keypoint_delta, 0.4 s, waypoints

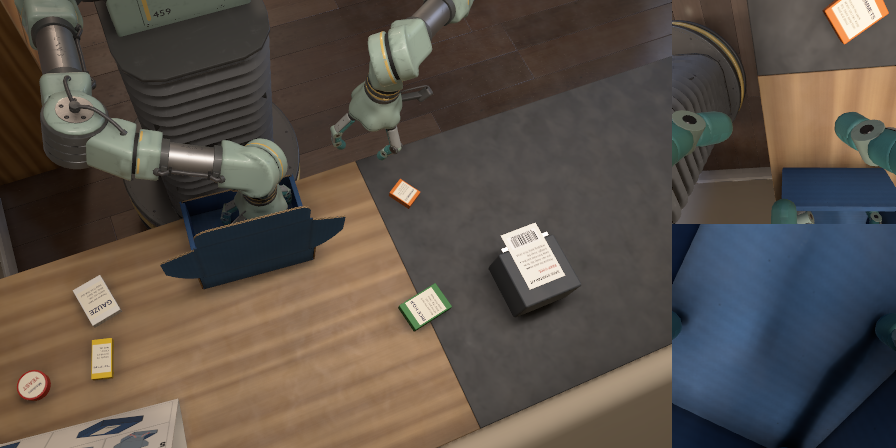R -68 1162 490, -1 100 1, -37 -1 93, 129, tips 0 -76 147, 61 35 149, -62 35 149. L 119 1039 618, -9 100 -3, 74 4 -67, 72, tips 0 44 147, 38 -22 147, -38 -22 147. Base. Camera 2024, 6 92 39, 100 -6 0

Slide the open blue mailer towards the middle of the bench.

R508500497506500487495501510t500487496i515508494m486509495 L505498503518498510524506504t500500500i500500500m500500500 B500500499
